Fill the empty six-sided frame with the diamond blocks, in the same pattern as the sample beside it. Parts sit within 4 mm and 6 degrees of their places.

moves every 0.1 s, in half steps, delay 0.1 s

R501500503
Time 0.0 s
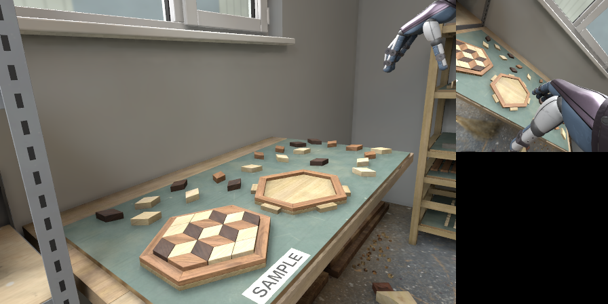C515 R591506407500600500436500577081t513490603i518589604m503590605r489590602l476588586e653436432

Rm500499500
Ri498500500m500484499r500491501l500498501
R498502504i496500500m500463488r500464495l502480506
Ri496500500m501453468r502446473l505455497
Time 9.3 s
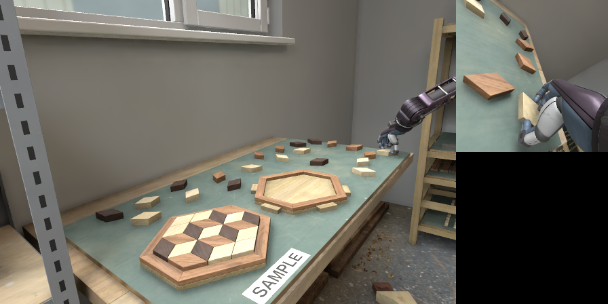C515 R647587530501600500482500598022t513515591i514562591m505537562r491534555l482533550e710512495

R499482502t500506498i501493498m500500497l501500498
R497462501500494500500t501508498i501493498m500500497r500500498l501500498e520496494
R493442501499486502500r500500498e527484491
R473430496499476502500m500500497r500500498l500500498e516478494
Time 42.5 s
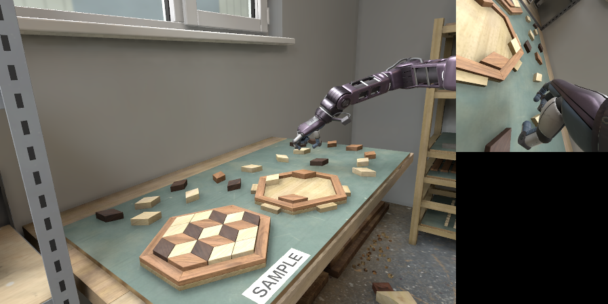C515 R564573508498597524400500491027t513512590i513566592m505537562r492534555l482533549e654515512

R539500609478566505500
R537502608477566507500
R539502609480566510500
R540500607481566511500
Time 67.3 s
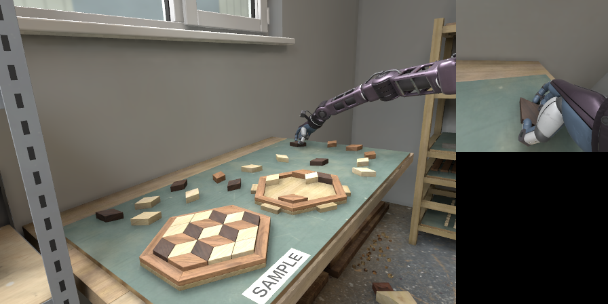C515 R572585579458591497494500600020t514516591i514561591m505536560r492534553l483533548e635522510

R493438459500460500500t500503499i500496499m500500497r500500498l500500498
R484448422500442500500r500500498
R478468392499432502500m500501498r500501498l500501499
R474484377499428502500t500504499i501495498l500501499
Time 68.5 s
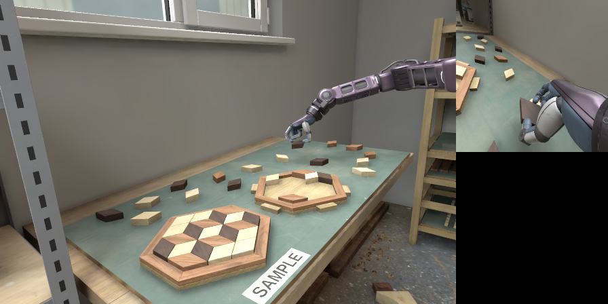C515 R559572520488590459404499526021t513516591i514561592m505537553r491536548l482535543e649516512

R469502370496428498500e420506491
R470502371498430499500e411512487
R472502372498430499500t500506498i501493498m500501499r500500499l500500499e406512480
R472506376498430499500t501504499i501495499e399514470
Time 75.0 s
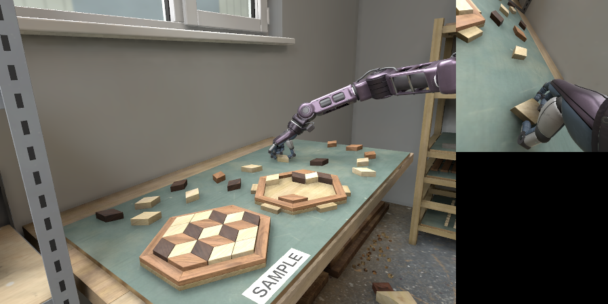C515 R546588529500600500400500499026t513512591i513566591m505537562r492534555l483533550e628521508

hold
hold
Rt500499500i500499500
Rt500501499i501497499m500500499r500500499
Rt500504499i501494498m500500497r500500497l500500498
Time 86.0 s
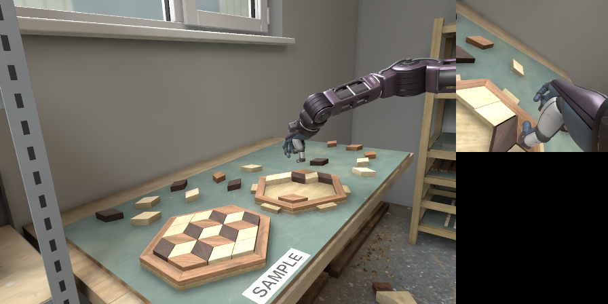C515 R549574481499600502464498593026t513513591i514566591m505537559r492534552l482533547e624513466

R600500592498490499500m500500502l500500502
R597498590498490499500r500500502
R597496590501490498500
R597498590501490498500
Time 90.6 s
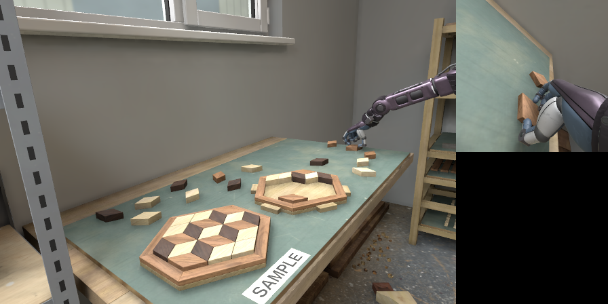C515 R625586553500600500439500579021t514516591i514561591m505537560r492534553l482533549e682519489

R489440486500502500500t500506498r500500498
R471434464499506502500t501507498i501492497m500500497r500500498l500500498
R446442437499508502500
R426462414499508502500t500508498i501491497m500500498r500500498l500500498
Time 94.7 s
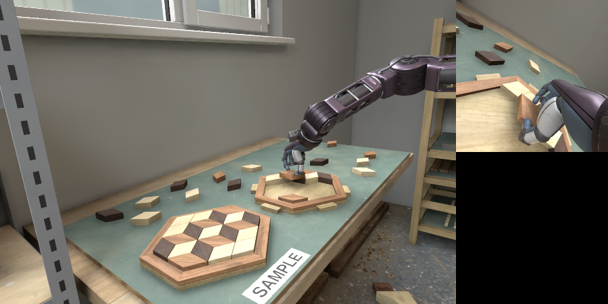C515 R542579461493600498467500594021t514516591i514561592m505538553r492535547l482535543e616513455

R501520498
R500516500
R501510503
R503506504
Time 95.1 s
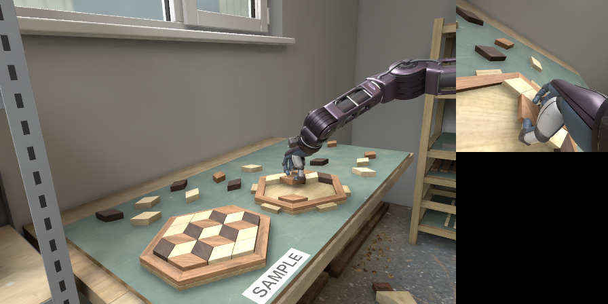C515 R542583462493600498467500594021t514516591i514561592m505538553r492535547l482535543e615515455

R501504503
R500502500
hold
hold
R501502498t500504499i501496499
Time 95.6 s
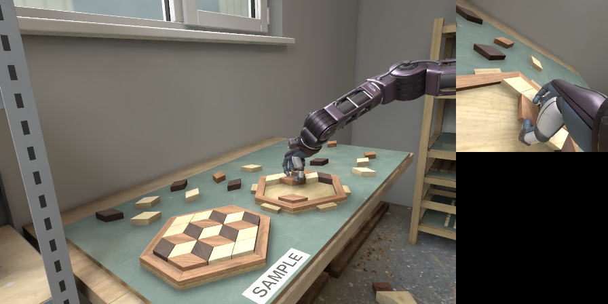C515 R542583462493600498467500594021t513516591i514561592m505538553r492535547l482535543e616516455

Rt501500500i500500501
R501500498t500498500i500502500
R501494498t499495500i499505500
R501484498
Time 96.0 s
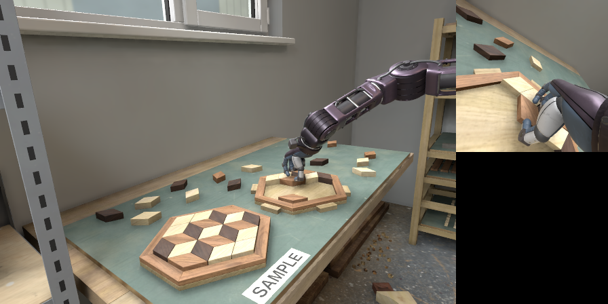C515 R542583462493600498467499594022t514515591i514561592m505538553r492535547l482535543e616516455

R501472498500496500500t499498500i499505500m500500501r500500501l500500501
R506466501500484500500i500502500m500499505r500498503l500499503
R514466502500470500500t500501499m500500505r500499505l500499502
R530470507501452498500m500500505r500499503l501499504
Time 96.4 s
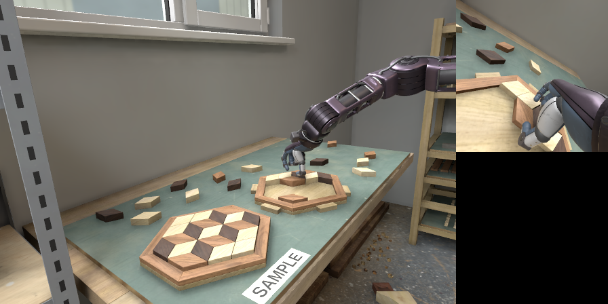C515 R542578463493600497460500592028t513512591i513566592m505537556r492534549l481534545e617513457

R543474512503438499500m500500505r500500502l500500503e565460568
R557482516503432499500m500499504r500500502
R563488517501430498500
R567494518501430498500r500500502l500500501
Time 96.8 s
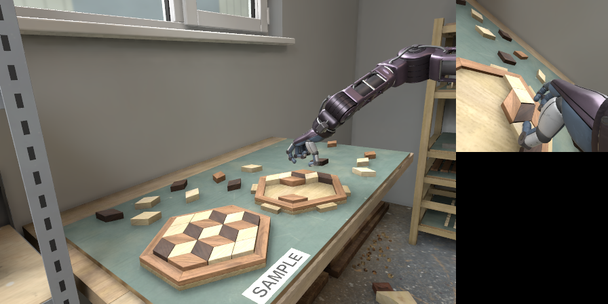C515 R552574465495600496426499567027t513512590i513566592m505537562r492534552l481534548e629506470

R565496517501430498500r500500503l501499502e584482551
R565498517501430498500
R566498516503430499500
R565500517503432499500e572498530
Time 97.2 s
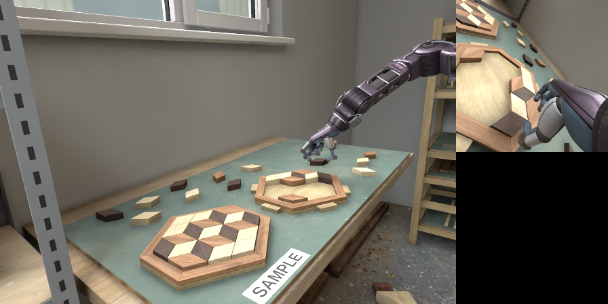C515 R565573469498600496403499524027t513512590i513566592m505536562r492534555l482533550e646502481

R564498519503432499500e573518528
R565500517503432499500
R565500517503428499500
R566500516502428501500
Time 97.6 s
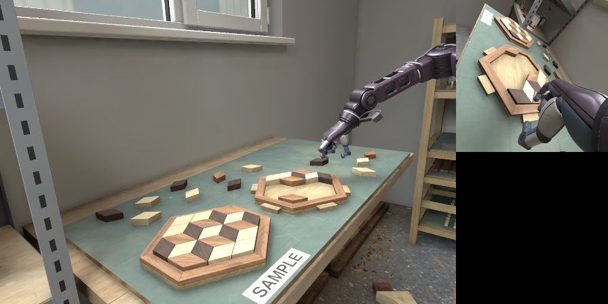C515 R578573473500600497403500477027t513512590i513566592m505536562r492534556l482533550e660505486

R566500516502428501500
R566502516504430502500
R564506515504430502500e516520503
R559512515503430499500
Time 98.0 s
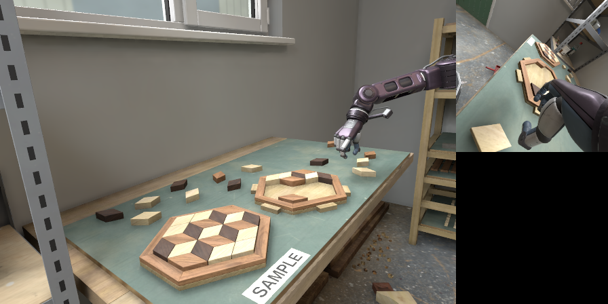C515 R592574477500600499425499434027t513512590i513566592m505536562r492534556l482533550e670514489

R555518515503430499500e496512498
R542524509502438501500e486512498
R527528504502448501500e478512496
R513522502502462501500
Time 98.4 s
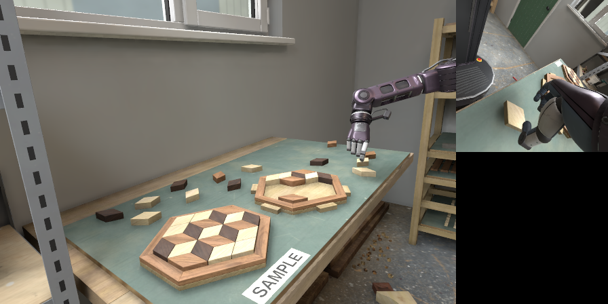C515 R602578480499600500462499408027t513512590i513566592m505536562r492534556l482533550e670517489

R504514500501478498500
R501504498501490498500
hold
hold
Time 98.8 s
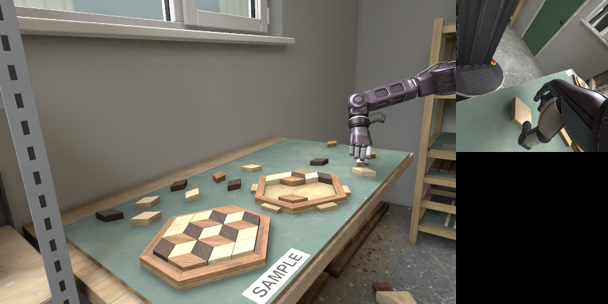C515 R603580480500600500476500403027t513512590i513566592m505536562r492534556l482533550e667518488

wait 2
R502510496
R502522496
R502532496
R499532497
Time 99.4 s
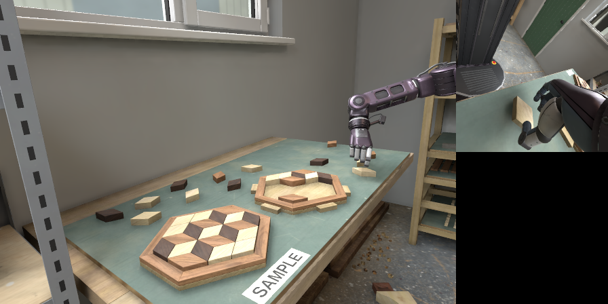C515 R603582480500600500476500403027t513512590i513566592m505536562r492534556l482533550e666520488

R499524497
R499516497
hold
hold
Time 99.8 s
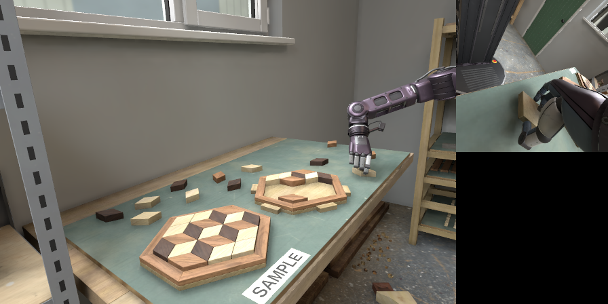C515 R603588480500600500475500403027t513512590i513566592m505536562r492534556l482533550e665522487

hold
Rt501505500i501495500
hold
Ri501495499
Rt500498500i500499499
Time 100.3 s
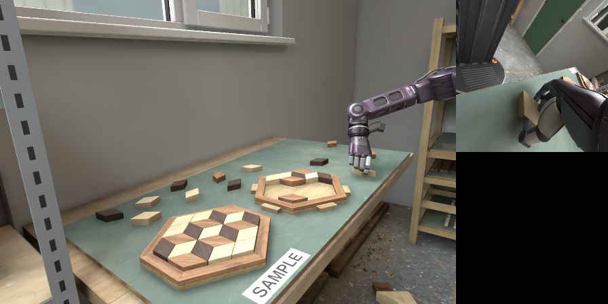C515 R603588480500600500475500403022t513515590i514563592m505536562r492534556l482533550e665523487

Rt500501500i500496499r500500499l500500499
Rt500504499i500494498m500500497r500500497l500500498
Rt500506499i501494498
Rl501500498
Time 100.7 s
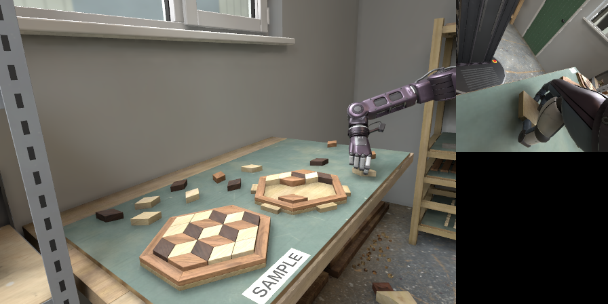C515 R603588480500600500475500403022t513515591i514561591m505536561r492534554l482533549e665523487

R501492498t500508498i501493498m500500497r500500498l501500498
R501478498r500500498
R498464495500506500500m500500497r500500498l500500498
R494452490500520500500e519468507
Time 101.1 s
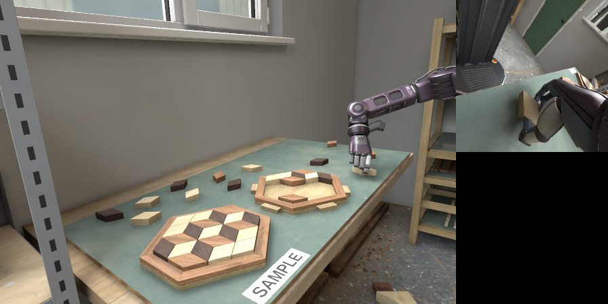C515 R603586480500600500476500403020t513516590i514561591m505537557r492534552l483533547e666522487

R478448476500538500500i501492498m500500497r499500498l500500498
R455452454500554500500
R437464437500564500500t501506498r500500498l500501498
R426480427500568500500m500501499r500501498
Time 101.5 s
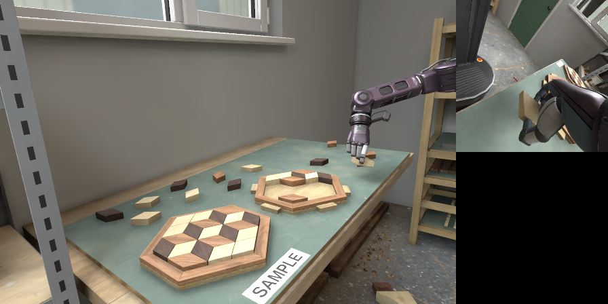C515 R598577475500600500453500412020t513516590i514562592m505537554r492534550l482533545e669516488

R423492424500568500500
R423498424499568502500e442450486
R429498426499564502500
R434498429499558502500e427446472
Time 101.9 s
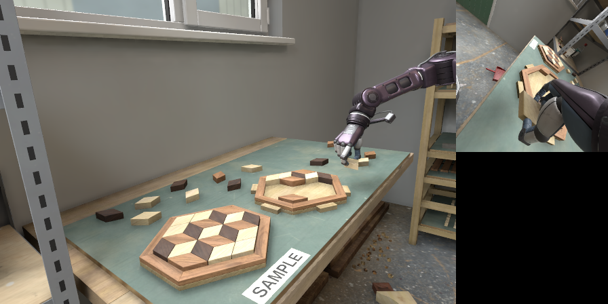C515 R583575461501600500418501443021t514516590i514562592m505537553r492534548l482534543e662509487

R439500433499556502500e432490475
R438504435499560502500e436528476
R433506435499564502500e427538468
R442514444499560502500
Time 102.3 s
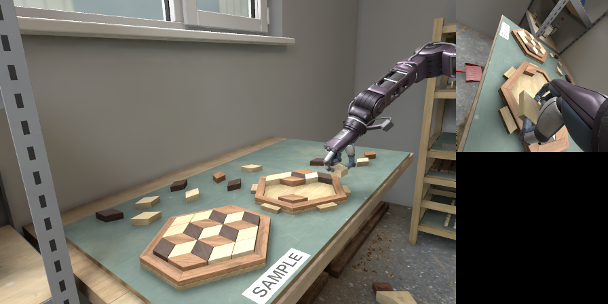C515 R570575448501600500402501480021t514516590i514562592m505537553r492535548l482534543e647505482

R456518457499552502500
R476518475499538502500
R490516489499522502500
R497508496501510503500
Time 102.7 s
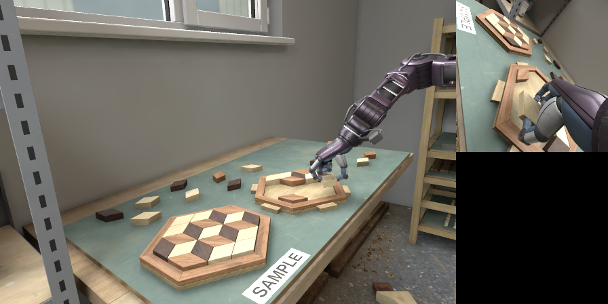C515 R561578439500600499401500515021t514516590i514562592m505537553r492535548l482534543e635512475

hold
hold
hold
hold
R504504497502500496500
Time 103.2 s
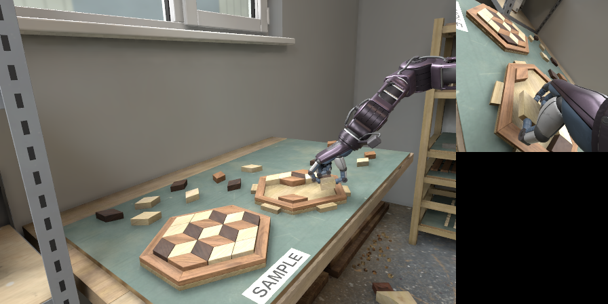C515 R560579439499600499402499519021t514516590i514562592m505537553r492535548l482534543e635514475

R504510497
R504516497504498497500t499506498m500500499r500501499l500501499
R501520498
R502518496
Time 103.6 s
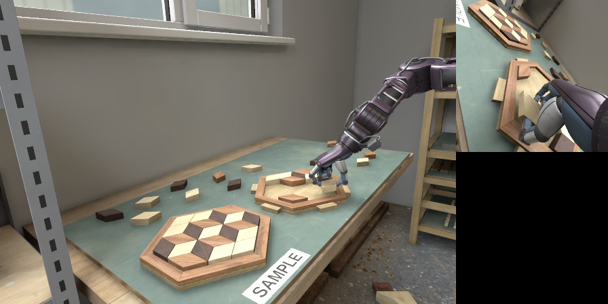C515 R561582439501600501402500519021t514516590i514562592m505538553r492535547l482535543e634514474

R502516496
R503510495
R503508495
hold
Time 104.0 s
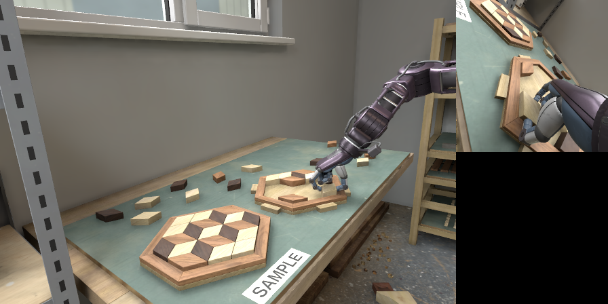C515 R561585439501600501402500519021t513516590i514562592m505537552r492535547l482535543e634517474

R502502496
hold
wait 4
R500498496
hold
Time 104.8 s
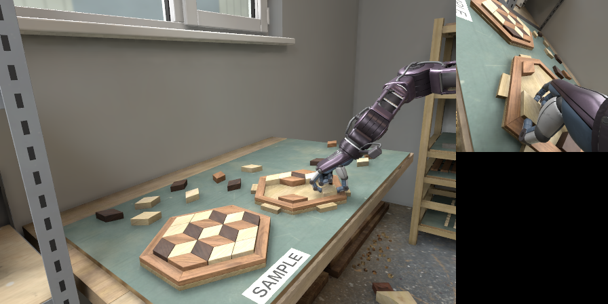C515 R561585439501600501402500519021t513516590i514562592m505537552r492535547l482535543e634517474

hold
R502500496
R502500496500500500500
hold
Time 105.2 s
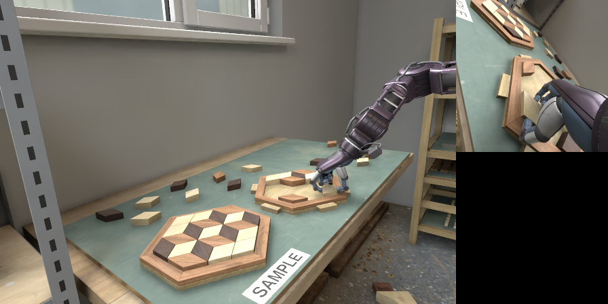C515 R562585439501600501402500519021t513516590i514562592m505537552r492535547l482535543e634517474

Rt500503499i501496499
R500500496t500499500i500499500
Rt500498500i500502500
R500496496t499496500i499504500
R502486496i500503500
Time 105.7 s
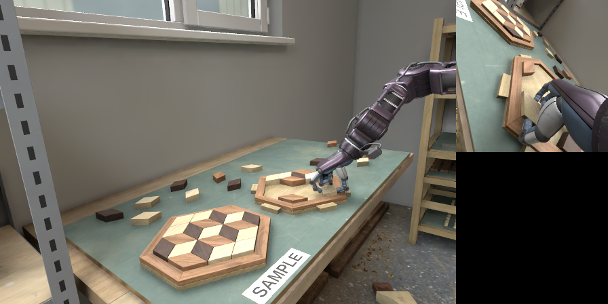C515 R561586439501600501402501519022t513515590i513563592m505537552r492535547l482535543e634518474

R501474498t500498500e503476504
R506462505m500499504r500500503l500499503
R514450518500502500500m500500505r500499503
R532450540500506500500m500500505r500499506l500498505
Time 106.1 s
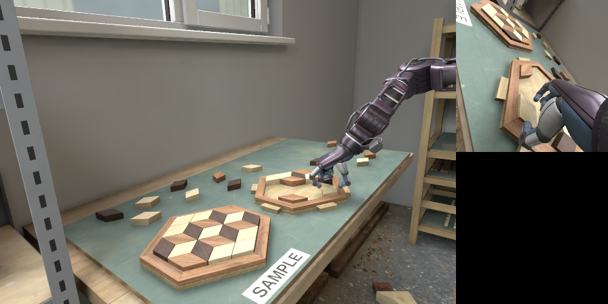C515 R562581439501600501402500519027t513512590i513566592m505537553r492535547l482535543e634514474

R554462568500506500500i500500499m500500505r500500504l500499502
R569478588500508500500m500500505r500500503e594476549
R575490598500508500500m500500504r500500502l500500501e601482544
R575496598500508500500m500500502l500500502e605490536
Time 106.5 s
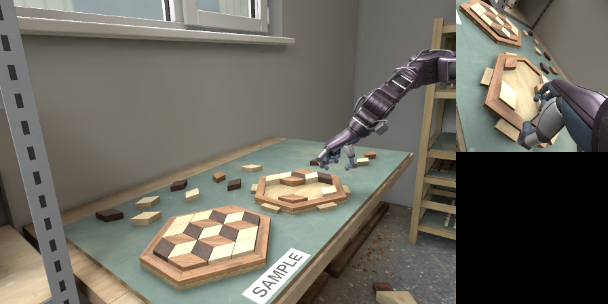C515 R571574451500600501403500523026t513512590i513566591m505537560r492535553l482533547e648508482

R576500596500506500500r500500502e608496529
R574498595501506498500l501500502
R574498595501508498500r500499501
R574498595500508500500
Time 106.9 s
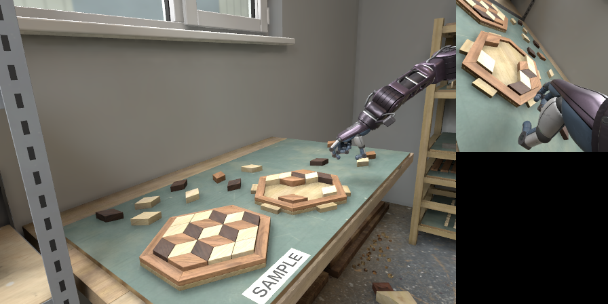C515 R587573471500600500404500527026t513512590i513566591m505537562r492534555l482533549e669507488

R576500596500508500500e590496501
R573502594500508500500e581500497
R569506593501508498500e574504493
R562518578501506498500e559512493
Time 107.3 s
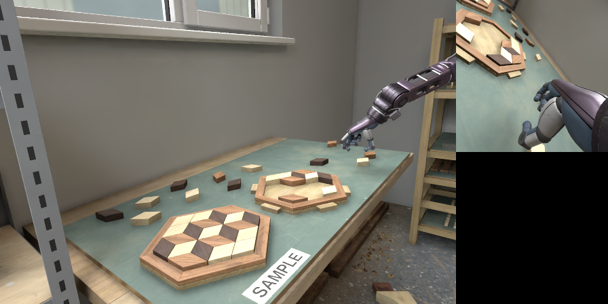C515 R602573491500600500406500533026t513512590i513566591m505537562r492533555l482533550e687507489

R547526560502506501500e538512494
R529530536
R513526515501504498500
R503516504
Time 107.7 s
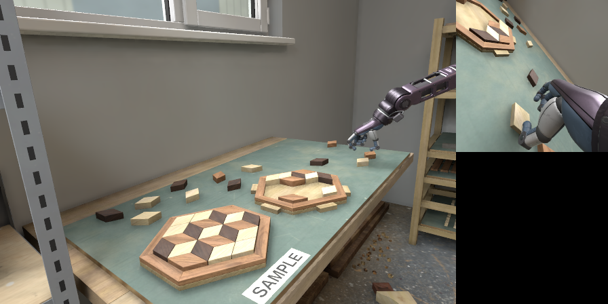C515 R612578504499600500407499536026t513512590i513566591m505537562r492533555l482533550e696509488

hold
hold
hold
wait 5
R498498499
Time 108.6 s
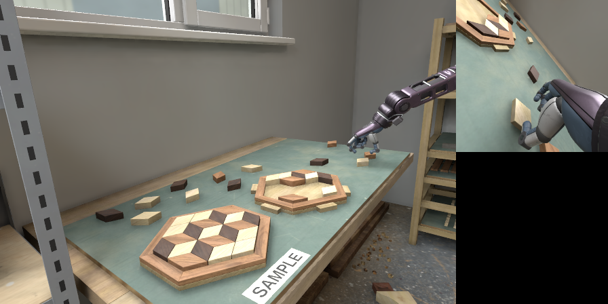C515 R613580505500600500407500537026t513512590i513566591m505537562r492533555l482533550e695510488

hold
hold
hold
R501512498
R503526499499500502500
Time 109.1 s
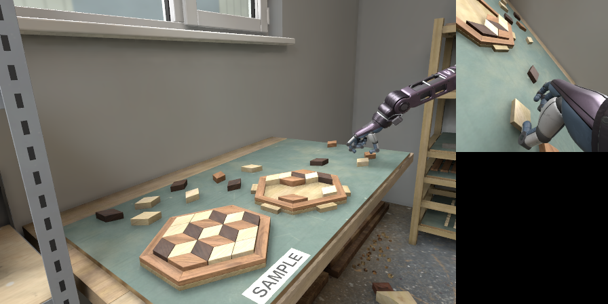C515 R612580505500600500407500537026t513512590i513566591m505537562r492533555l482533550e695510488

R503534499
R501532498
R499524497
R499516497
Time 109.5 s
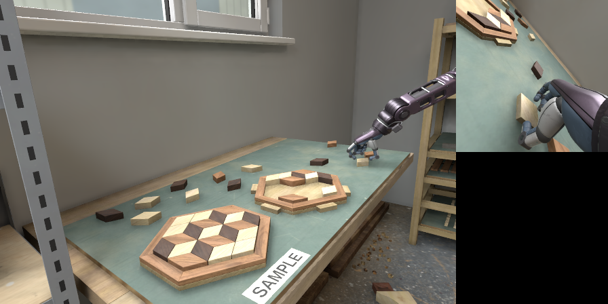C515 R613587505500600500407500537026t513512590i513566591m505537562r492533555l482533550e694512488

hold
hold
hold
Rt501505500i500495500
hold
